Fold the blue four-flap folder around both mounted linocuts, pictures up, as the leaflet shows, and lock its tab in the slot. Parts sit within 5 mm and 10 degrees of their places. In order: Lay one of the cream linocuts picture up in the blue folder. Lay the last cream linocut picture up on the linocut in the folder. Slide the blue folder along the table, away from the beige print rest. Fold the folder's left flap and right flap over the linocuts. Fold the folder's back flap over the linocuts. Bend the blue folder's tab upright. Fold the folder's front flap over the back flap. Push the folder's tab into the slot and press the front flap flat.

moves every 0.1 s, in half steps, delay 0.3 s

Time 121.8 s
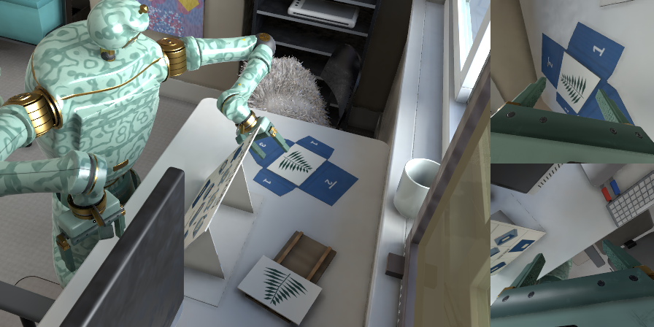C541 R440708413501600500433500426110e375676433 L545748550569571485438568540096e531694626

L521486435467506502500
L527480425463512499500
L529470419460516498500
L530460412456520497500
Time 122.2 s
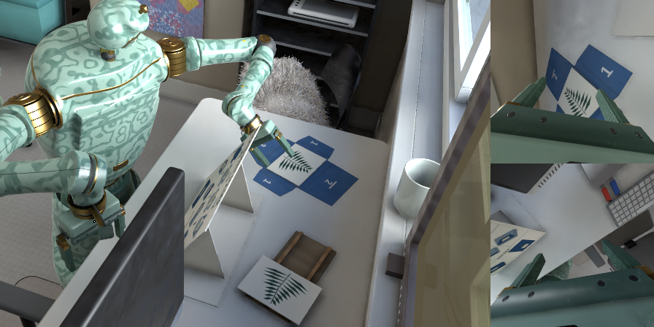C541 R440708413501600500433500426110e375676433 L549747539566569470438573529096e531695625

L529450410455524493500
L527442411454528489500e500522498
L524436416457532486500e499528502
L518432425461536483500e498524500
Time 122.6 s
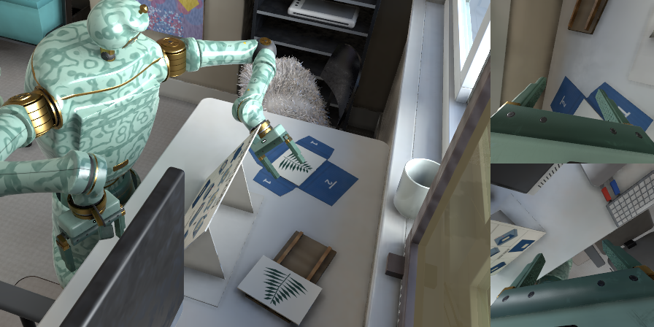C541 R440708413501600500433500426110e375676433 L555740521562554443442580514096e532697623

L512428433462540479500e498522500
L505432445467542475500e498524499
L498442457473542474500
L490452469478544470500
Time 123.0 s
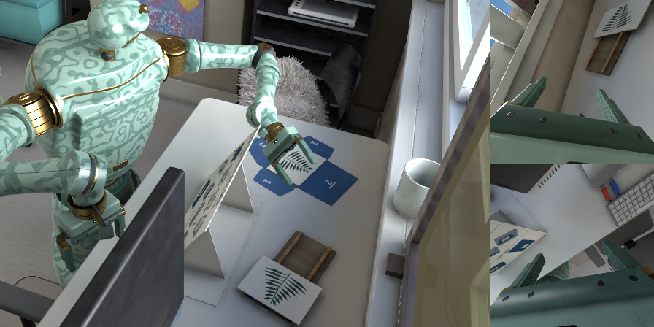C541 R440708413501600500433500426110e375676433 L559726504548528417453588503096e532702622

L485468483485544471500
L484484494491542471500
L482498502497540472500
L482512509502538475500e496522499
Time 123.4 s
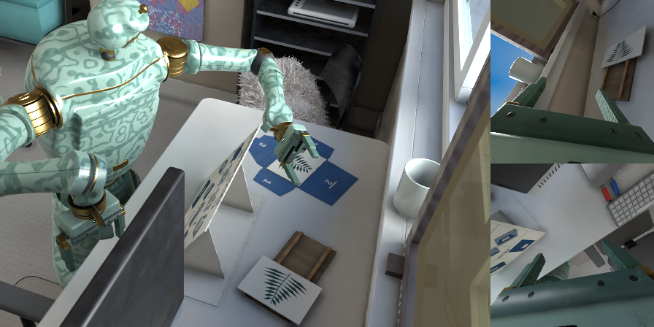C541 R440708413501600500433500426110e375676433 L557716497520506402474597500096e531707622

L483522516505534478500e496522499
L487534522510532481500e494522501
L490536527511528485500e496518501
L491538529512524489500e496514501
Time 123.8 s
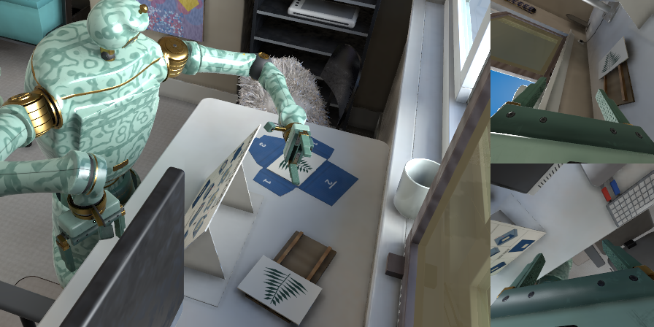C541 R440708413501600500433500426110e375676433 L554719499497506400490599506096e530712622

L492538527512520491500e496512501
L494534526513518493500e496510499
L495530522511514495500e498510499
L496522517508510498500e498506500
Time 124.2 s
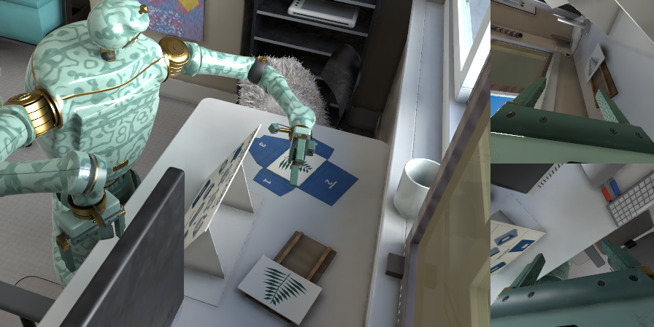C541 R440708413501600500433500426110e375676433 L553728505481515403502599515096e529715623

L497516513506506499500e500504500
hold
L499500504
L499498502500502500500
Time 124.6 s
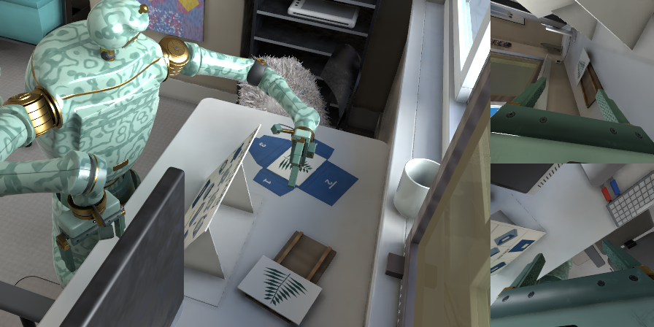C541 R440708413501600500433500426110e375676433 L552733509474522406506598521096e529716623

L498498500
hold
L492504485
L475516449
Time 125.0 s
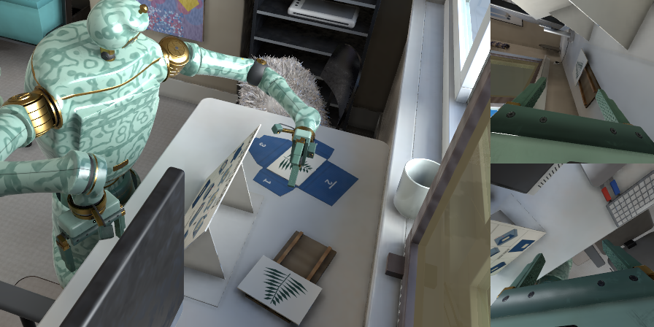C541 R440708413501600500433500426110e375676433 L552733509473523406506597522096e529716623

L458526416
L454530404500502500500
L457528412
L463526417
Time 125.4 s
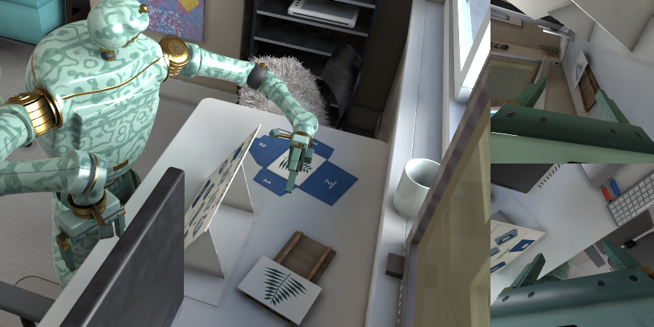C541 R440708413501600499433500426110e375676433 L547736499472522407506597522096e530719616

L468522421500500500500
L473520426
L477518432
L479516433
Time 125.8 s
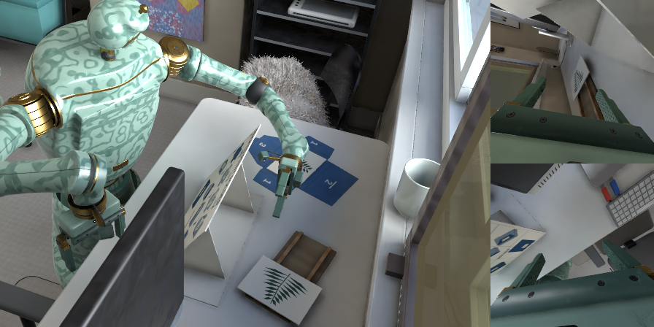C541 R440708413501600499433500426110e375676433 L539742481471522407506598521096e530724601

L482512443
L490508469
hold
L500498502
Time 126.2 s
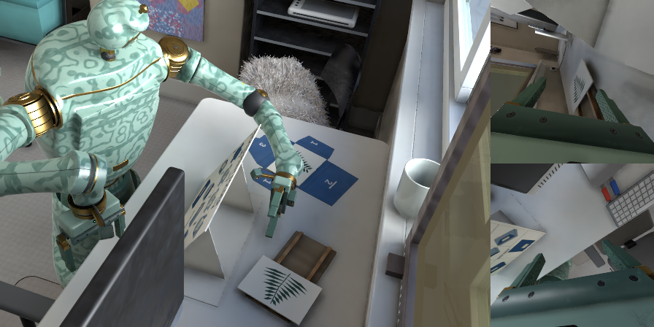C541 R440708413501600500433500426110e375676433 L534745467471522407507598521096e528727588

hold
hold
hold
L497510488
L494520475
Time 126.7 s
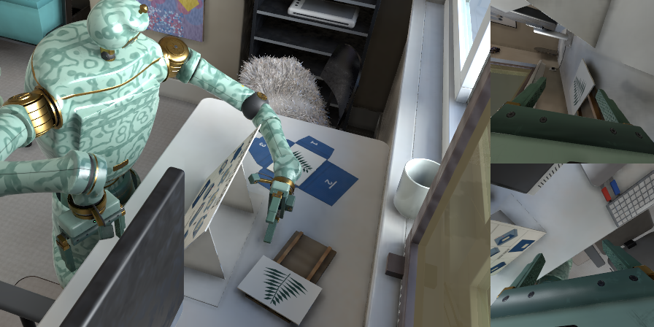C541 R440708413501600500433500426110e375676433 L534746466471522407507597521096e528727586

L490526467
L492524469
L491518463
L489510457
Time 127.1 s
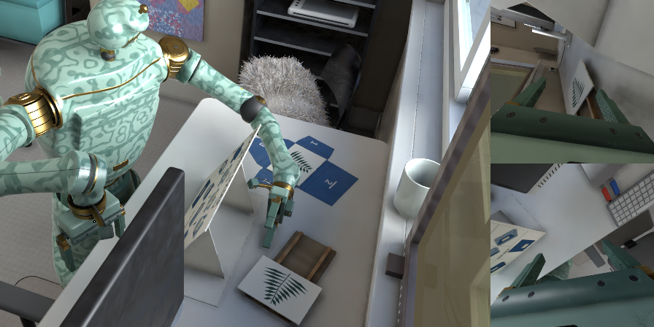C541 R440708413501600500433500426110e375676433 L533749461471522407507598521096e526729581

L488502462
L491500471502498500500
L496498484
L499498494500498500471
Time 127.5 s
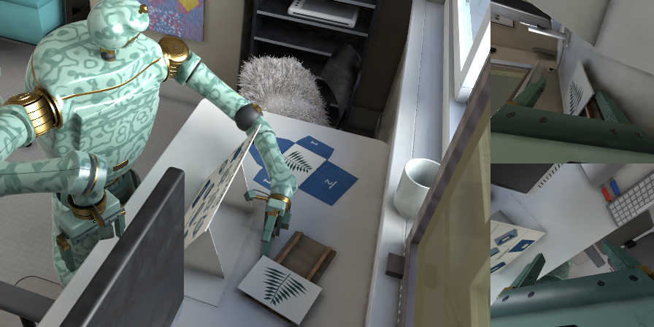C541 R440708413501600500433500426110e375676433 L531752453471522407507598521096e522730572

L502498500
L504498499500500500460
L506496499500500500467
L506496499500500500460
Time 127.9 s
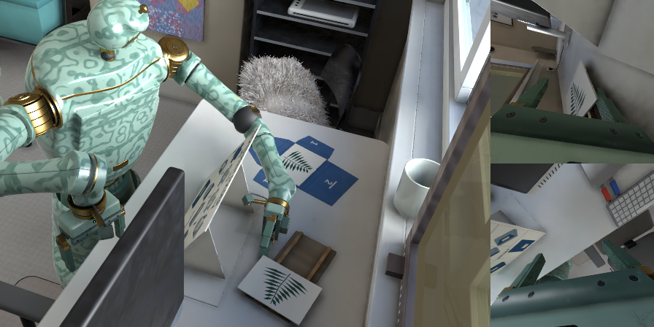C541 R440708413501600500433500426110e375676433 L530752451472523407506597522066e521729570

L504496499500500500467
L502496500
hold
L501492504
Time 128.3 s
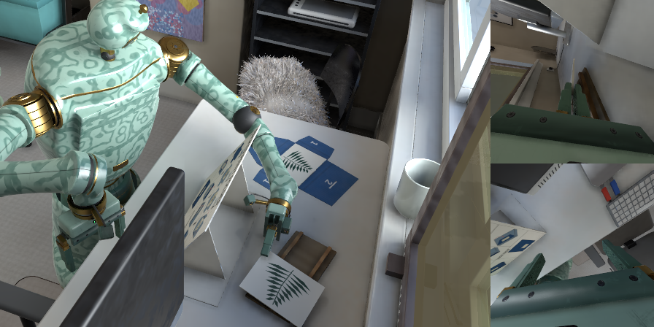C541 R440708413501600500433500426110e375676433 L532752450472523407506597522003e521729569

L503470514
L508448531
L517446560
L526454586
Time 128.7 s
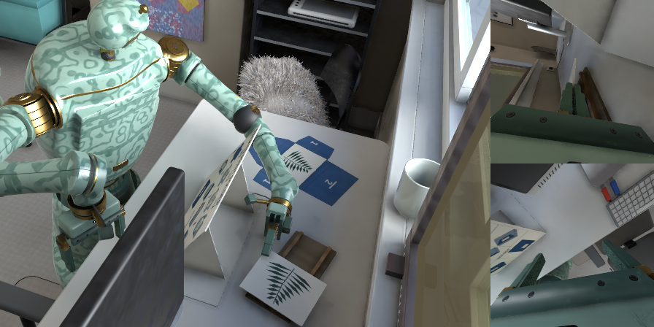C541 R440708413501600500433500426110e375676433 L532749451472523407506597522003e523727571

L530462606498500500500
L532466612
L532468614498500500500
L532466614
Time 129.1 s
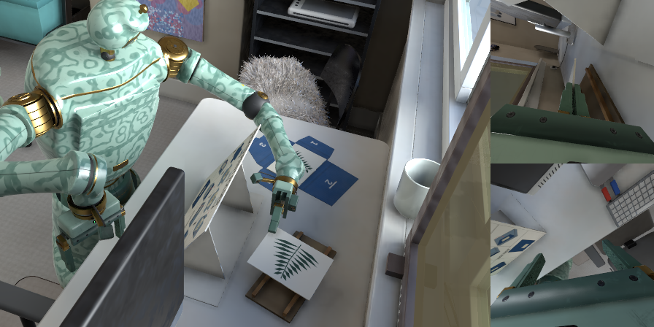C541 R440708413501600500433500426110e375676433 L538740468473523407506597522003e530723588

L535466615500498498500
L534468613500498498500
L535468615500498500500
L533470607498498500500
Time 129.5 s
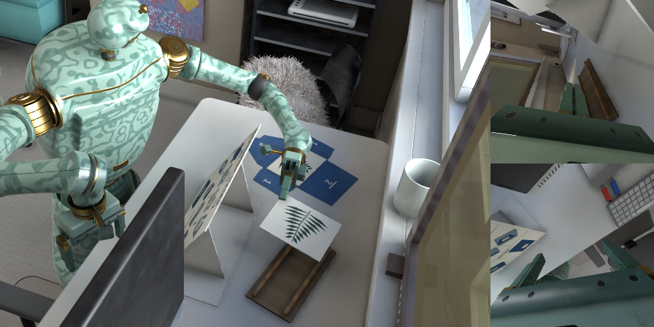C541 R440708413501600500433500426110e375676433 L545734491474523406506597522003e531719610

L521480569
L506492525
L500498502500500500500
hold
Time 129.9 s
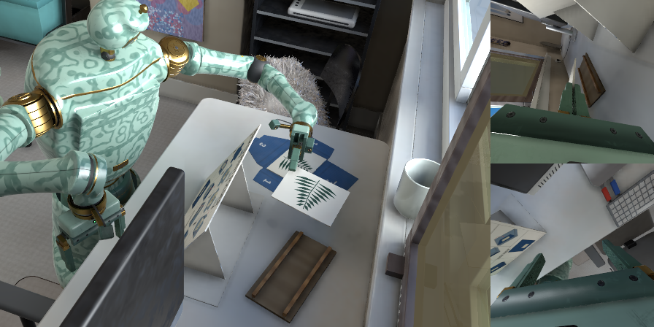C541 R440708413501600500433500426110e375676433 L551728512476522405506597522003e528714627

hold
hold
hold
L500498500
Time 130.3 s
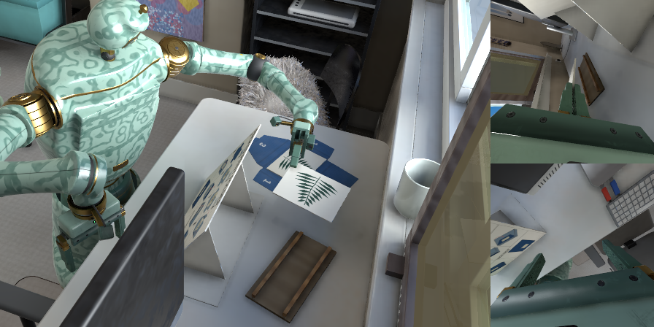C541 R440708413501600500433500426110e375676433 L552728512476523406505597522003e528714627

L499498496500498500500
L500496492500494500500e502490501
L499496488500492498500e502486501
L500494485500488498500e502486501
L500494482500486498500e504484499
L501494479500484498500e506478499
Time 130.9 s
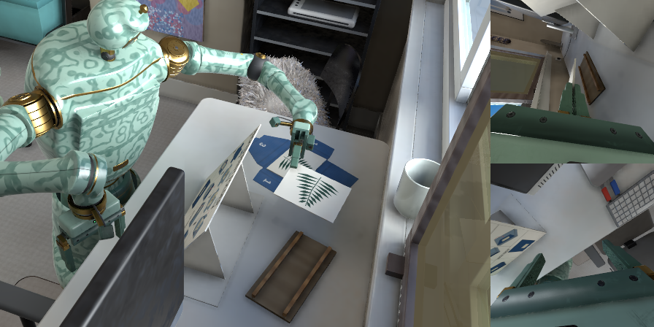C541 R440708413501600500433500426110e375676433 L552728510480523405505597522003e528712627

L503496481501482498500e506474499
L502496485502480500500e506470499
L501496487500482498500e506468499
L501498489500484498500e505466497
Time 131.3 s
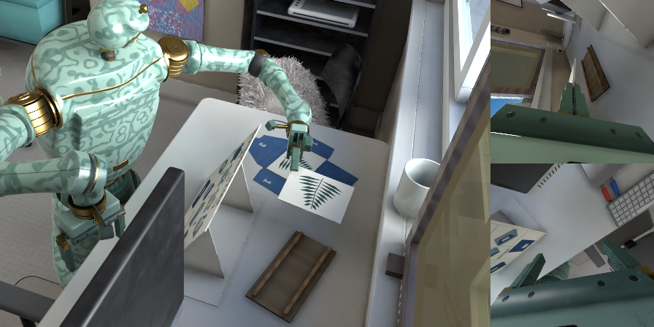C541 R440708413501600500433500426110e375676433 L552727505491523403504597523003e530708626

L502500491502484500500e506464492
L502498493502482500500e506460492
L503500495500480498500
L506504499500478498500e504466491
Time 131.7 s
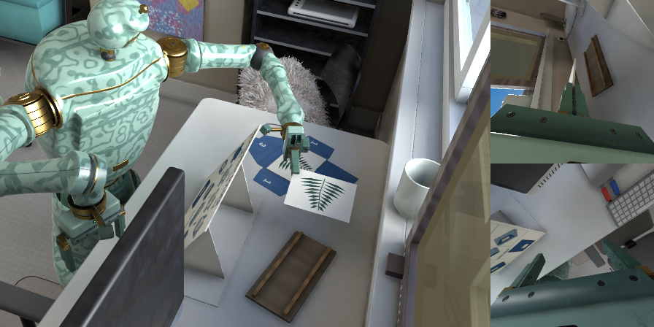C541 R440708413501600500433500426110e375676433 L553727503504524403501597524003e531701626

L507506502501476498500e502484491
L508512506503472497500e500508500
L508520515502466500500e499530502
L508526525502460500500e497538505
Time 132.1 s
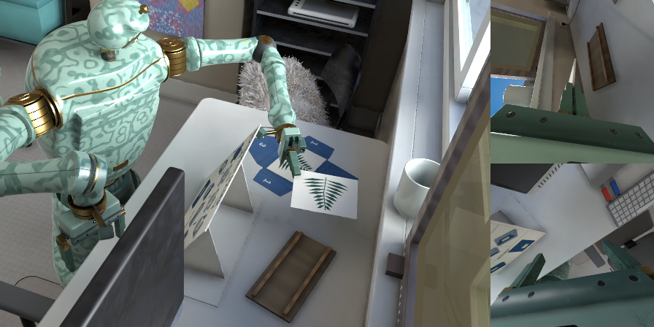C541 R440708413501600500433500426110e375676433 L554728502519524405499597524003e532694624

L509528535502456500500e497534503
L507528544504456499500
L504528550501458498500
L501530555501460498500e500510498
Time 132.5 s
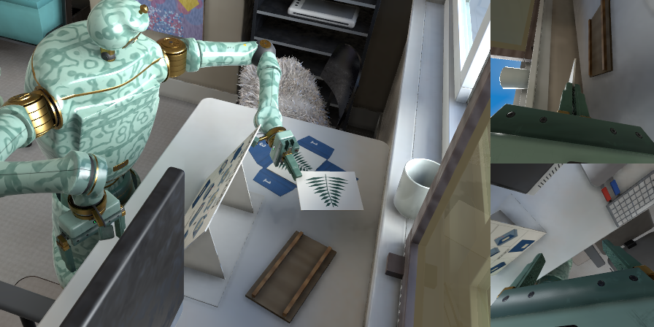C541 R440708413501600500433500426110e375676433 L556733507545525414493597524003e531701625

L498528560502462500500e501502498
L496522565502464500500e501496498
L492520568502466500500
L490514566502468500500e499500504
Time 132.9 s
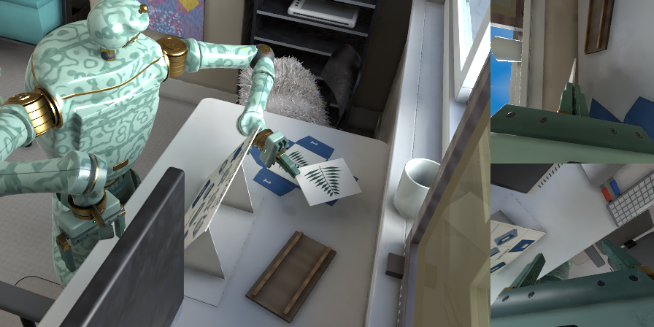C541 R440708413501600500433500426110e375676433 L557739518568526431486596523003e531703625

L488512567500472500500e498494500
L489506563500474498500e499492504
L487504557502478500500e500492506
L486500551502482500500e498494507
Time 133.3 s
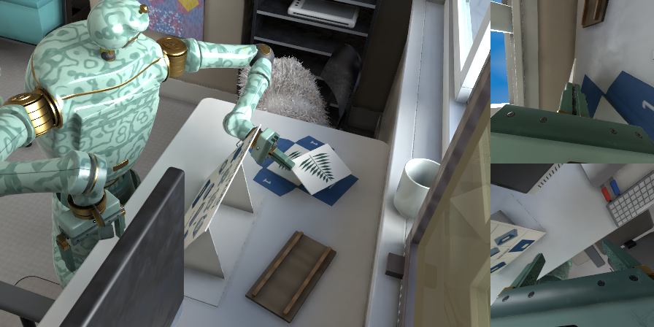C541 R440708413501600500433500426110e375676433 L555743532581527449481596521003e530703626

L486498545500486500500e497494511
L488496536500488500500e498496507
L494496524500492498500e499496504
L497496513498496499500
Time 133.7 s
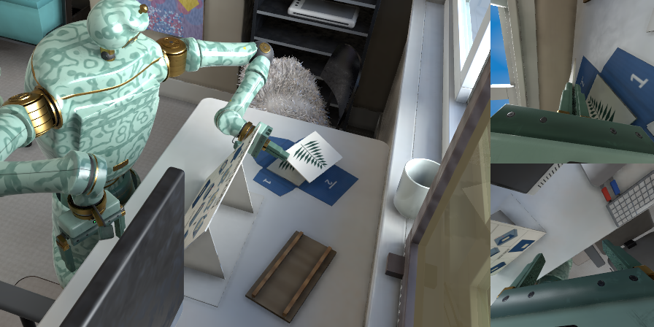C541 R440708413501600500433500426110e375676433 L552743543587528460478596520003e530701628

hold
L499498502500498500500
hold
hold
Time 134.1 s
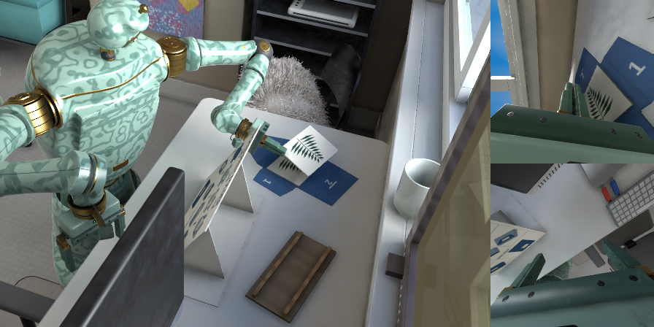C541 R440708413501600500433500426110e375676433 L551743547589528464478596518003e529701629

hold
L500498498
L499498494 B499501500
L496498493500502500500 B499503501
L496498491 B499504502
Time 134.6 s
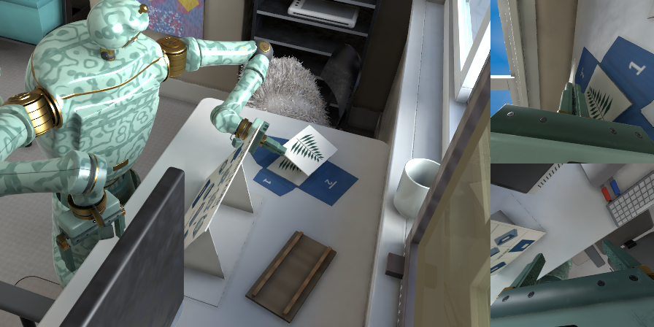C541 R440708413501600500433500426110e375676433 L551743547589528464477596519003e530701629

L497500488 B498504502
L496500484 B497504502
L493498481 B497506503
L493498481500502500500 B497507503
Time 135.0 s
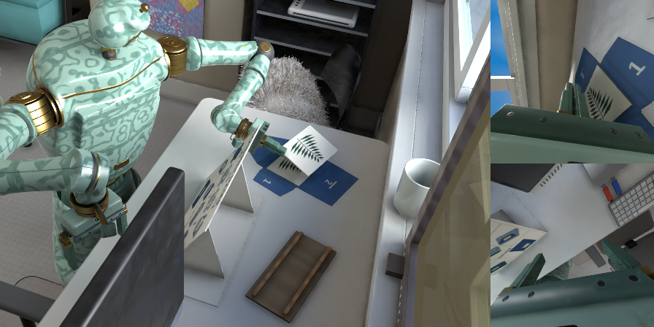C541 R441708415501600500433500425110e376676434 L551743547589528464477596519003e531701628

L494500477 B497507504
L492498473500502498500 B496508504
L491496471500502498500 B496509504
L491498471500502500500 B496510505
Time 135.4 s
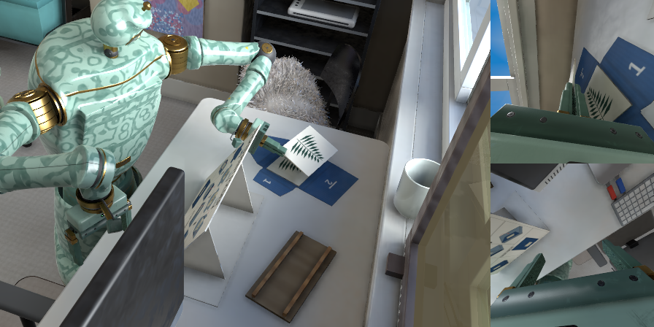C541 R444708418501600499434500425110e378676437 L551743547589528464477596519003e533702628

L490500467500502500500e510500463 B495511506
L488500464500504500500 B494511506
L488496464 B494512506
L488498462500502500500 B494512506
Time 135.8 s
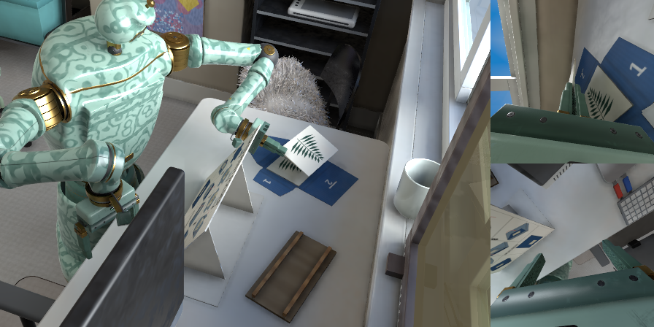C541 R447708423501600500435500424110e381676441 L551743547589528464477596519003e535703627

L489500459500502500500 B494513506
L489498457500504500500 B494514507
L487496456e505502454 B494514507
L487498456500504500500e503502451 B493514507
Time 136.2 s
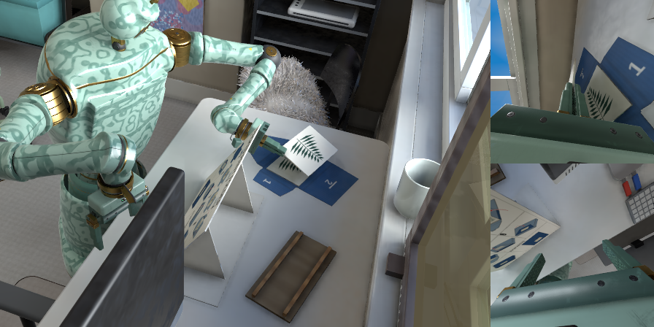C541 R451708429501600500437500423110e385676447 L551743547589528464477596519003e537705627

L487498454e501506453 B493515507
L485498452500504500500e500508453 B493515507
L485498452e497506452 B493515508
L485498450500504498500e498506452 B492516508
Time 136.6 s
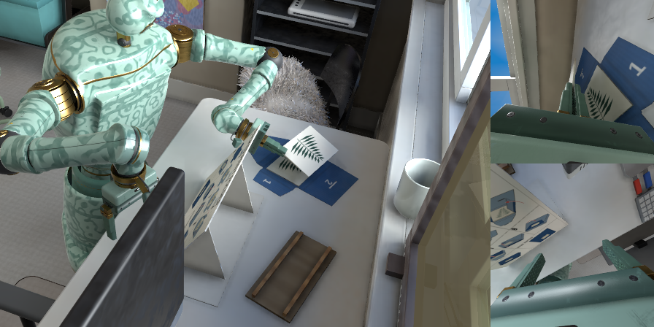C541 R456708437501600500438500421110e390676453 L551743547589528464477596519003e539706626

L486498452e496504454 B493516508
L486500452500504500500 B493516508
L486498450 B492516508
L484498450500504500500 B492516508
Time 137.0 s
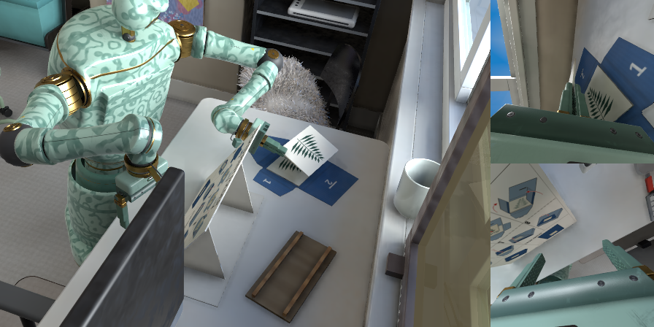C541 R462708446501600500440500420110e395676460 L551743547589528464478596519003e539708626

L485498452 B493516508
L487500449500504500500e491498453 B493516508
L485498449500504500500e492496455 B492516508
L484496452500504500500e491498457 B492516508
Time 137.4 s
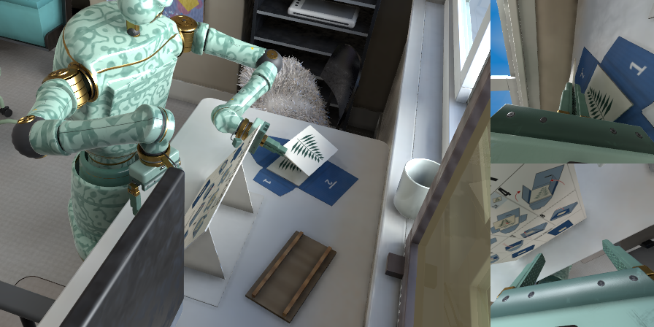C541 R467708455501600500442500419110e400676467 L551743547589528464477596519003e538709627

L484498452500504500500e487500457 B493516507
L487498453500504500500e487498459 B493515507
L487498453e488498461 B493515507
L486498457500504500500 B493514507
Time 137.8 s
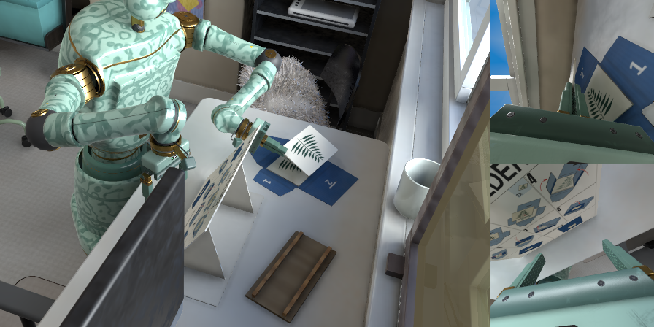C541 R472708464501600500444500417110e404676474 L551743547589528464477596519003e537709628

L488498457 B493514507
L488498457500504500500 B494514507
L486498459 B494513507
L489498463 B494512506
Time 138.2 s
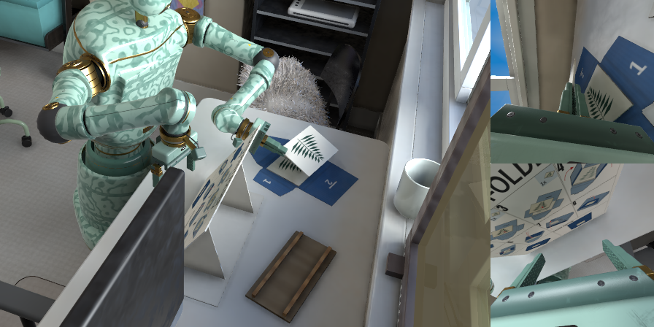C541 R476708472501600500446500416110e408676481 L551743547589528464477595519003e535709629

L487498463498502500500e486494469 B494512506
L490498467498504498500 B495511506
L492498468 B495510505
L490498471500502500500 B496510505
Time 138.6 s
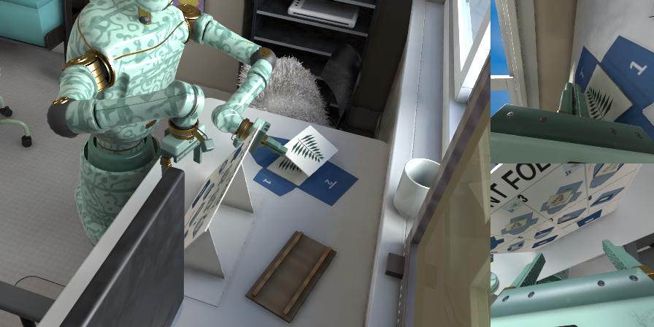C541 R479708479501600500447500415110e412676487 L551743547589528465477596519003e533708631

L490498473 B496509504
L493500476500502500500 B496508504
L493498476 B496508504
L493498480500502500500 B497507503
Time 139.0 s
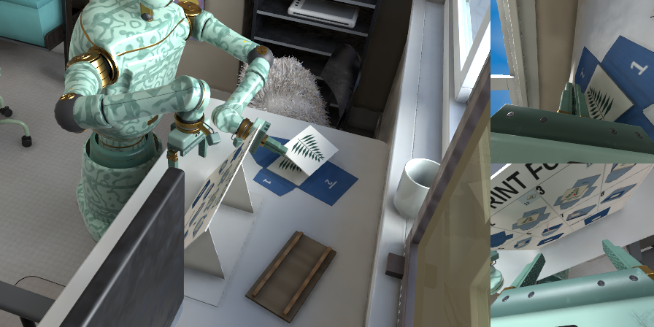C541 R482708485501600500448500414110e414676492 L552743547589528464477596518003e530708632

L493498484500502500500 B498506503
L495498484 B498505503
L495498488 B498504502
L496498492 B498503501
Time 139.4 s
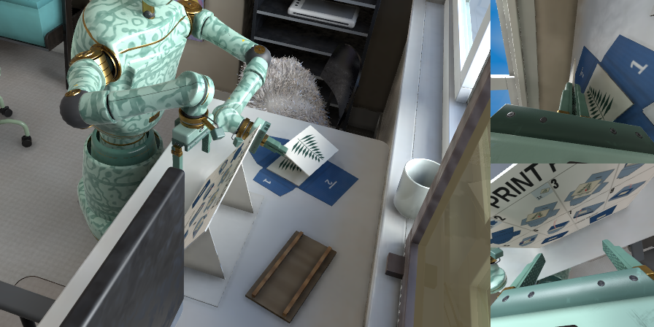C541 R484708489501600500449500414110e416676495 L552743548589528464477596519003e529708633

L496498494
L498498496
hold
hold
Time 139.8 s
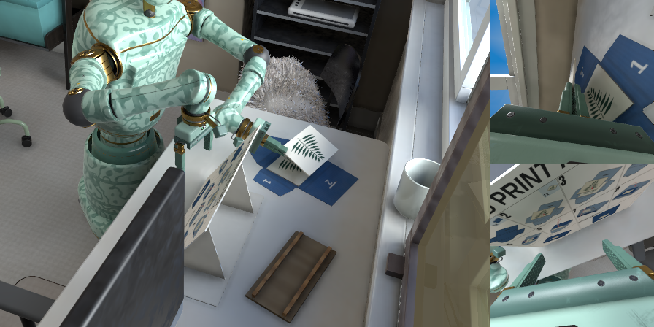C541 R485708490501600500450500414110e417676497 L551743548589528464477596518003e528709633

hold
L480508509504500506500
L465518515509502514500
L469524515513502516500
L482522513515500517500
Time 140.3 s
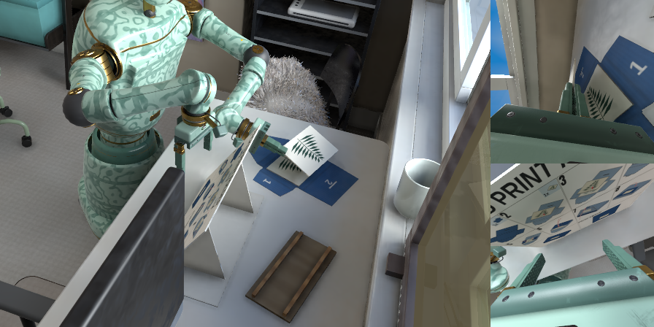C541 R485708490501600500450500414110e417676497 L551743547589528465477595519003e528709633

L492520506513500516500
L496516502508500512500
L498512500504500506500
L498510500502500504513
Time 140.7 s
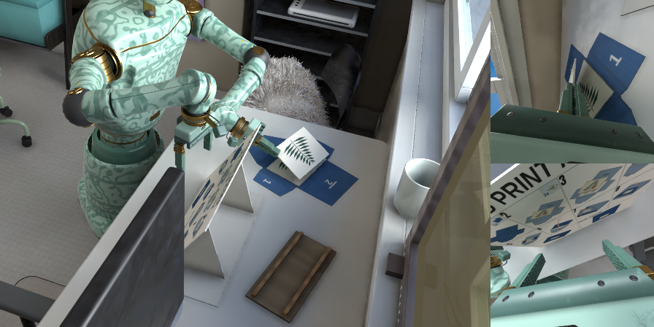C541 R485708490501600500450500414110e417676497 L546748550585542467466590528003e528710634

L498510502506500506500
L496512504510500512519
L494516504513500516500e500490498
L494522504515500517506
